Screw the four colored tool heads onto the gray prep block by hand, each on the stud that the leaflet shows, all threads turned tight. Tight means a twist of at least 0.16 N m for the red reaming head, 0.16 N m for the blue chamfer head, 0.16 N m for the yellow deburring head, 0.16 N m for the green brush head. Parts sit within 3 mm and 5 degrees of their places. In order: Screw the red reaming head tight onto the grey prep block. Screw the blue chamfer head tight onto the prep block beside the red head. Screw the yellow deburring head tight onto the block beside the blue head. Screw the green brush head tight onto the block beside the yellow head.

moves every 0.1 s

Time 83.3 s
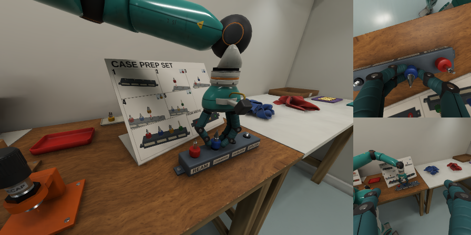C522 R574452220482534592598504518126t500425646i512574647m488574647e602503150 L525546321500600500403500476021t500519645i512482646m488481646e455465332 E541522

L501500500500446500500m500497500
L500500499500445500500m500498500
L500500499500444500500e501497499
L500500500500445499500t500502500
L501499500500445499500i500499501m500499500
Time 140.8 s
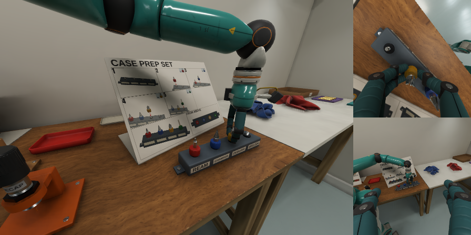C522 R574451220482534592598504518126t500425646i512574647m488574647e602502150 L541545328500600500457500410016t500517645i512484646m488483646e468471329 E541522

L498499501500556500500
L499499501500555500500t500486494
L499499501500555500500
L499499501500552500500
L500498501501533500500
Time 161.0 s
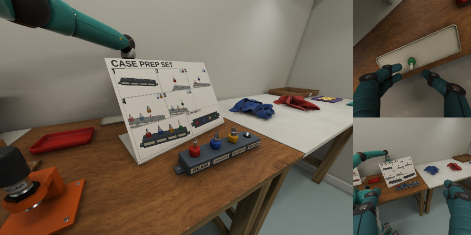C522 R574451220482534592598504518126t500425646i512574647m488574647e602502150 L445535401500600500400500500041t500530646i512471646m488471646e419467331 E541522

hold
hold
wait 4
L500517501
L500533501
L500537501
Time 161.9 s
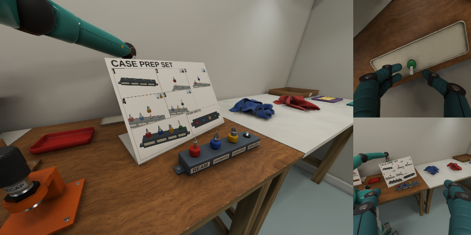C522 R574451220482534592598504518126t500425646i512574647m488574647e602502150 L445544401500600500400500501041t500530646i512471646m488471646e420471331 E541522

L500531501
L500525501
L500519500
L501510500
hold
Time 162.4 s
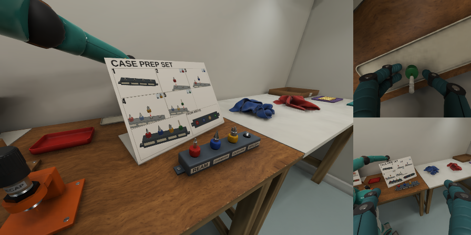C522 R574451220482534592598504518126t500425646i512574647m488574647e602502150 L445554401500600500400500501041t500530646i512471646m488471646e423477332 E541522

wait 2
Lt500491499i500507500m500508500
Lt500487499i500511500m500512500
Lt500488500i500511500m500512500
Lt500495500i500506500m500505500
Li500504500
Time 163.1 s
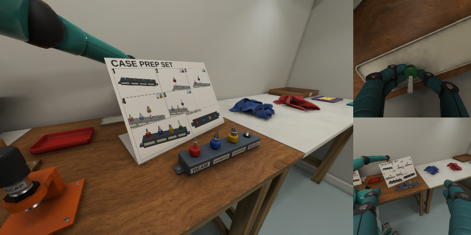C522 R574451220482534592598504518126t500425646i512574647m488574647e602502150 L445554401500600501400500501020t500519646i512481646m488481647e423477332 E541522

Lt500495498i500503499m500504499
Lt500485494i500509497m500511496
Lt500479491i500514495m500516494
L500490500t500482492
L500473500500501500500i500514495
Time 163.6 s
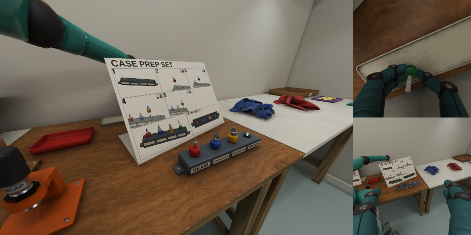C522 R574451220482534592598504518126t500425646i512574647m488574647e602502150 L445552401500600500400500501016t500516645i512482646m488482646e422476332 E541522

L500455499501502500500
L501443498504503500500t500484493
L504438496509506500500
L509438494514509500500
L515440491518512500500
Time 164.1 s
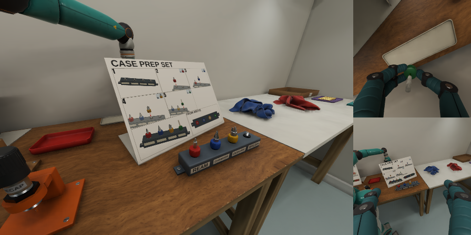C522 R574451220482534592598504518126t500425646i512574647m488574647e602502150 L447523400500599513400499510016t500516645i512482646m488482646e410460327 E541522

L523443488520515500500
L530447485521516500500
L535450482521516500500
L539455480520515500500
L543459479519514499500
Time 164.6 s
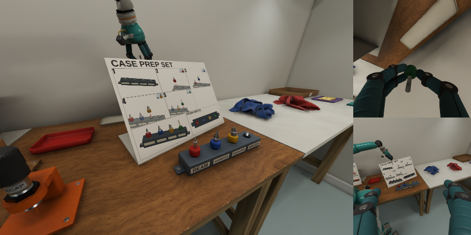C522 R574451220482534592598504518126t500425646i512574647m488574647e602502150 L463494393509587549407490535016t500516645i512482646m488482646e399450319 E541522

L546465477516512498500
L548471475512511497500e507494503
L551479474508511496500e514495507
L553486472505510495500e519497510
L553496470501509495500
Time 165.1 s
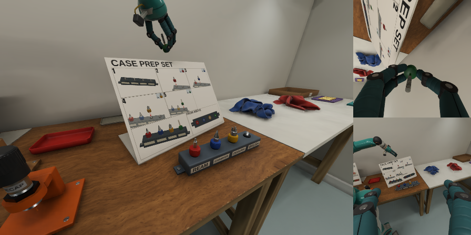C522 R574451220482534592598504518126t500425646i512574647m488574647e602502150 L491480379526574563415486551016t500516645i512482646m488482646e405447321 E541522

L552505470496507496500
L552514469492505497500
L550520470488503498500
L548526470484501500500
L546530471482498502500e549507512
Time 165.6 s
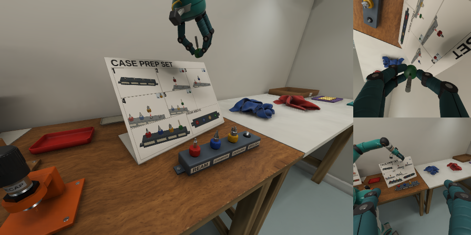C522 R574451220482534592598504518126t500425646i512574647m488574647e602502150 L518488362533582547419499559016t500516645i512482646m488482646e425450330 E541522

L544533472480495504500
L543534473479493506500
L542537473479490508500
L541540473480488509500
L539542475483486510500
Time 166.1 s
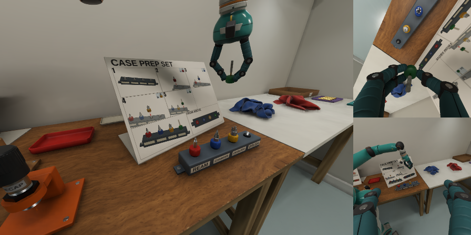C522 R574451220482534592598504518126t500425646i512574647m488574647e602501150 L541508346518597516410509543016t500516645i512482646m488482646e457457331 E541522

L537544476486485511500
L532544479489486510500
L523542485493488507500
L513537492497490504500
L506531497499494501500
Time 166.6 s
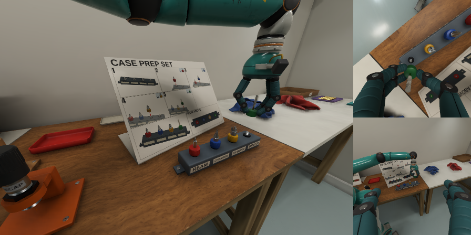C522 R577451214481534592598504519126t500425646i512574647m488574647e606502144 L557531330500600500402500519016t500516645i512482646m488482646e484470316 E541522

L502521499500497499500
L500509500
L500501500500500500500
L500500500
hold
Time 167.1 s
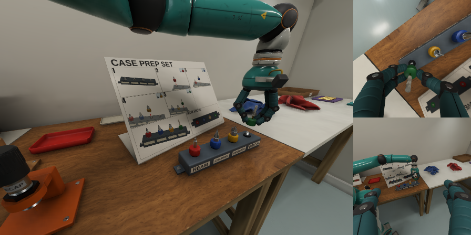C522 R574451220482534592598504518126t500425646i512574647m488574647e602502150 L556536336500600500401500517016t500516645i512482646m488482646e483472322 E541522

hold
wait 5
L500501500
L499503500
L499505500
L499505500
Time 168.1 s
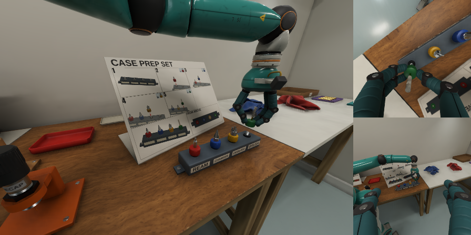C522 R574451220482534592598504518126t500425646i512574647m488574647e602502150 L555537336500600500401500517016t500516645i512482646m488482646e482473323 E541522

L499504500
L499504500
L500505500
L500505500
L500505500
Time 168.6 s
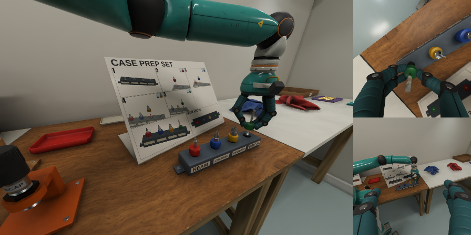C522 R574451220482534592598504518126t500425646i512574647m488574647e602502150 L555540336500600500401500517016t500516645i512482646m488482646e482474323 E541522

L500505500
L500505500
L500505500
L500505500t500485494i500515494
L500505500
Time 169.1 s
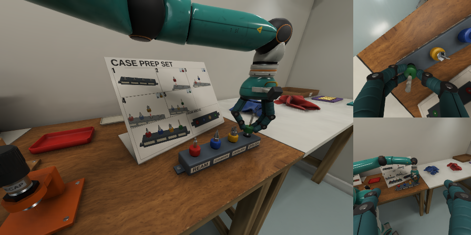C522 R574451220482534592598504518126t500425646i512574647m488574647e602502150 L555542336500600500401500517016t500516645i512482646m488482646e482475322 E541522

L500504500
L500504500
L500505500
L500505501i500513495m500514495
L500500500
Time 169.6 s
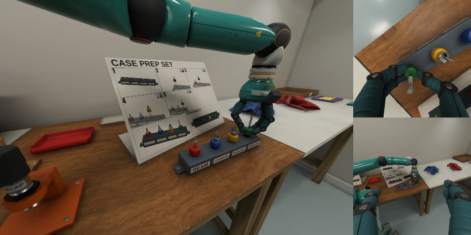C522 R574451220482534592598504518126t500425646i512574647m488574647e602502150 L555544336500600500401500517016t500516645i512483646m488483646e482476322 E541522

hold
hold
hold
hold
hold
L500500501500522500500
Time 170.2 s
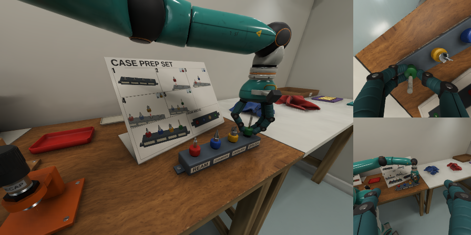C522 R574451220482534592598504518126t500425646i512574647m488574647e602502150 L555544336500600500401500517016t500516645i512483646m488483646e482476322 E541522

L500501501500546501500
L501501501500555501500
L501501501500555500500
L501501500500556500500
L501501500500556500500
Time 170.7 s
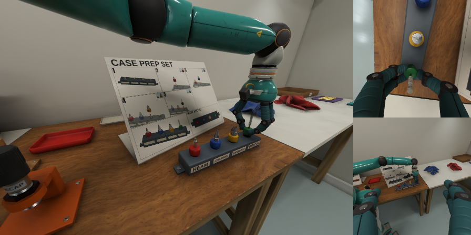C522 R574451220482534592598504518126t500425646i512574647m488574647e602502150 L555544336500600500456500590016t500516645i512483646m488483646e483476322 E541522

L501501499501556500500
L501501499501556500500
L501501499500556501500
L501501499500556501500
L501501498500556500500
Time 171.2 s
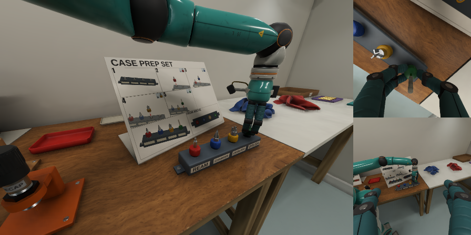C522 R574451220482534592598504518126t500425646i512574647m488574647e602502150 L556544336500600500555500583016t500517645i512483645m488483646e484476322 E541522

L500501498500556500500
L500501498500556500500
L500501498500556501500
L499501498500556501500
L499501498500556500500
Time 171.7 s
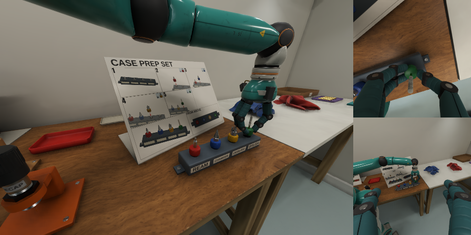C522 R574451220482534592598504518126t500425646i512574647m488574647e602502150 L556544336500600500600500495016t500517645i512483645m488483646e484476321 E541522

L499501498500556500500
L498501498500556500500
L498501498500555501500
L498501499500556501500
L498501499500556501500i500511496m500512496
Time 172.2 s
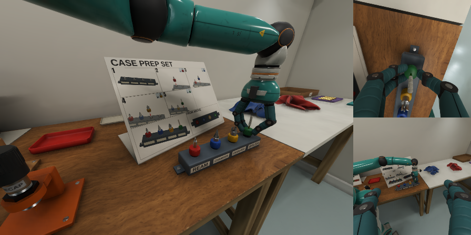C522 R574451220482534592598504518126t500425646i512574647m488574647e602502150 L556544335500600500546500411016t500517645i512483645m488483646e483476322 E541522

L497501499500556500500
L497501500500556500500
L498501500500556501500
L498501500500556501500
L498501501500556501500
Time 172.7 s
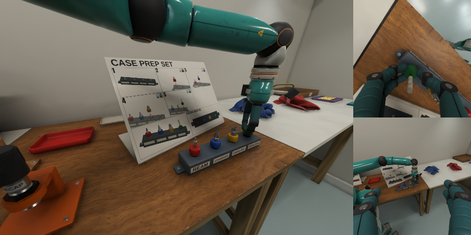C522 R574451220482534592598504518126t500425646i512574647m488574647e602502150 L556544335500600500447500415016t500516645i512483646m488483646e483476322 E541522

L498501501500555500500
L498501501500552500500
L499501501500533501500
hold
L499501500500502500500
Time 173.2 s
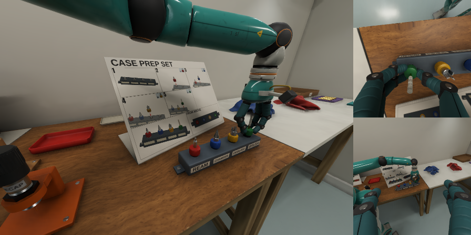C522 R574451220482534592598504518126t500425646i512574647m488574647e602502150 L555544335500600500405500470016t500516645i512483646m488483646e483476322 E541522

hold
hold
L500501500500497500500t500489495i500509497m500510496
L501501500500492500500t500496499i500503499m500503499
L501501500500474500500t500501500i500499500m500499500
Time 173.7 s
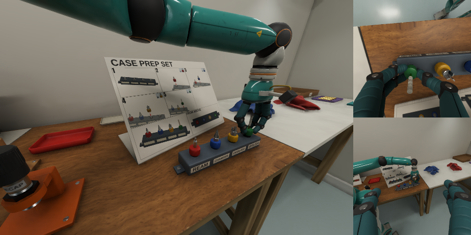C522 R574451220482534592598504518126t500425646i512574647m488574647e602502150 L555544335500600500406500466017t500517645i512483646m488482646e482476322 E541522

L501501500500455500500t500502500i500498500m500498500
L500501500500445500500t500503500i500497500m500497500
L500501500500443500500t500503500i500496500m500496500
L501500500500444499500m500497500
L501500500500445499500t500503500
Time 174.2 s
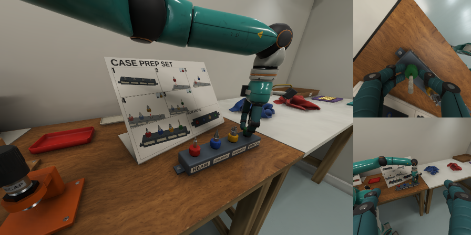C522 R577451214481534592598504519126t500425646i512574647m488574647e606502144 L557545329500600500474500403026t500521646i512478646m488478647e485477315 E541522

L501500500500445500500i500500501
L501500500500445500500t500502500
L501500500500444499500i500500501
L500500500500444499500
L500500500500445500500
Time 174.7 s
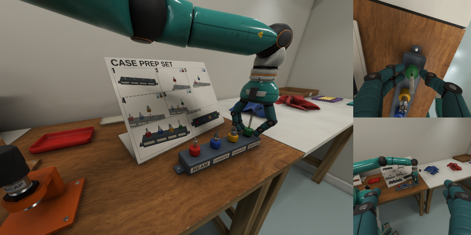C522 R574451220482534592598504518126t500425646i512574647m488574647e602501150 L556545335500600500569500428029t500524646i512477647m488477646e483476322 E541522

L500500500500445500500
L501500500500444500500
L500500501500444499500
L500500501500445499500
L499500501500444500500
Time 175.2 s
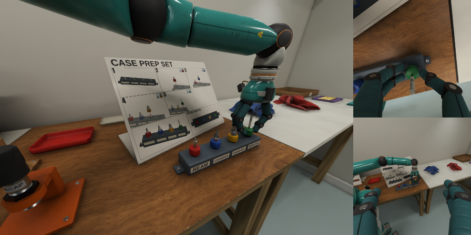C522 R574451220482534592598504518126t500425646i512574647m488574647e602502150 L556544336500600500598500522029t500524646i512477647m488477646e483476322 E541522

L500500500499444500500
L500500500500444500500
L500501500500444500500
L500500500500445500500
L500500500500445500500
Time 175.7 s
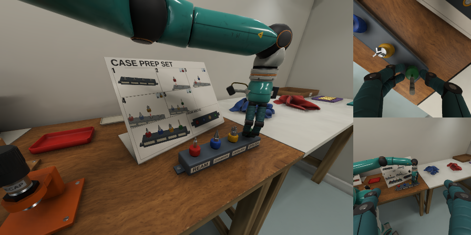C522 R574451220482534592598504518126t500425646i512574647m488574647e602502150 L556545336499600500531500595029t500524646i512477647m488477646e483477322 E541522

L499500500500444500500
L499500500500444499500
L499500500500445499500
L500500500500444500500
L500500500500444500500
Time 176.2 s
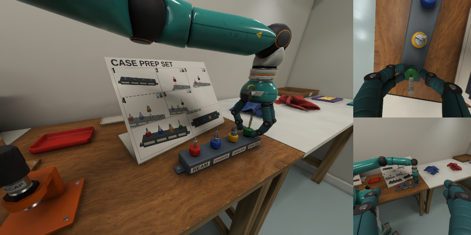C522 R574451220482534592598504518126t500425646i512574647m488574647e602502150 L555545336500600500434500575029t500524646i512477647m488477646e483477322 E541522

L500500499500444500500
L500500499500448500500
L500500499500467500500
L500500500500488500500
hold
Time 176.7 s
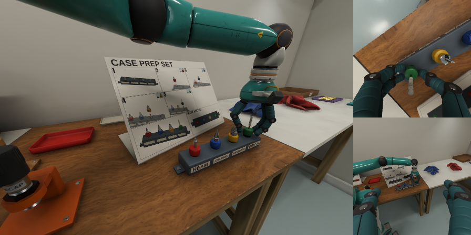C522 R574451220482534592598504518126t500425646i512574647m488574647e602502150 L555545336499600500401499514029t500524646i512477647m488477646e483477322 E541522

hold
L500500500500502499500t500495500i500505500m500504500
L500500500500503500500i500506500m500505500
L500500500500504500500t500495500i500506500
L500500499500508500500t500495500i500505500m500505500
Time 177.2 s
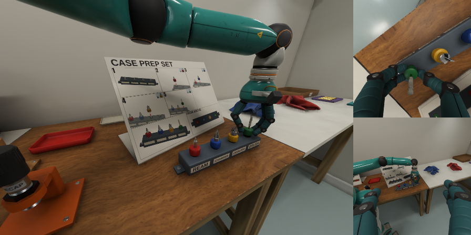C522 R574451220482534592598504518126t500425646i512574647m488574647e602502150 L555544336500600500402500518021t500520646i512482647m488481647e483477322 E541522

L500500500500526500500t500495498i500504498m500503499
L500500500500544500500t500488495i500509496m500509497
L500500500500553500500t500482491i500514494m500513494
L500500500500555500500t500484493i500512496m500512496
L500499500500556501500t500483493i500512496m500513496
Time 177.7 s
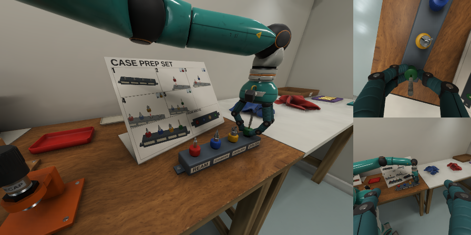C522 R577451214481534592598504519126t500425646i512574647m488574647e606502144 L557545329500600500440500580016t500517645i512485646m488483646e484477315 E541522

L501499500500556501500t500482492i500513495m500513495
L501499499500556500500m500514495
L500499499500556500500
L500499499500556500500t500483493i500512496m500513496
L500499498500555501500
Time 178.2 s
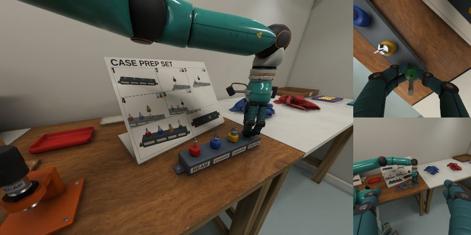C522 R577451214481534592598504519126t500425646i512574647m488574647e606502144 L557545330500600500539500592016t500517645i512485646m488483646e485477315 E541522

L500499498500555500500
L500499498500556500500t500483493i500510496m500511496
L500499498500556500500t500484493m500510496
L500499498500556501500t500485494i500509497
L499499498500556500500i500508497m500509496
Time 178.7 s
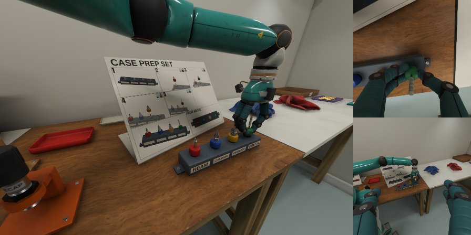C522 R577451214481534592598504519126t500425646i512574647m488574647e606502144 L558545329500600500599500514016t500518645i512485646m488484646e485477314 E541522

L499499498500555500500t500486494
L499499498500555500500m500509497
L498499498500555501500
L498499499500556501500
L498499499500556500500t500485494i500510496m500510496
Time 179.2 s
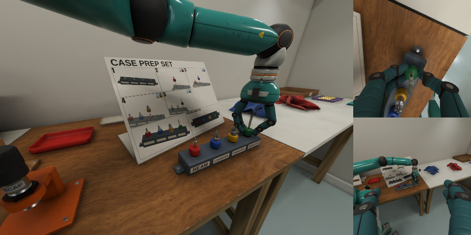C522 R577451214481534592598504519126t500425646i512574647m488574647e606502144 L558545329500600500563500423017t500518645i512485646m488483646e485477314 E541522

L498499499500556500500
L498499500500555500500
L498499500500556501500
L498499500501556500500
L498499500500555500500
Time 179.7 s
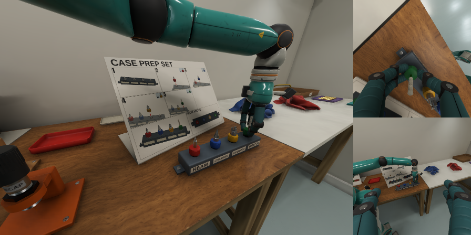C522 R577451214481534592598504519126t500425646i512574647m488574647e606502144 L558545329500600500466500406016t500517645i512484646m488483646e485477315 E541522

L498499501500556501500t500488495i500509497m500510497
L499499501500556501500t500489496i500508497m500509497
L499499501500552500500t500488495i500509497m500510497
L499499501500533500500t500489496i500507497m500509497
Lt500490496m500508497
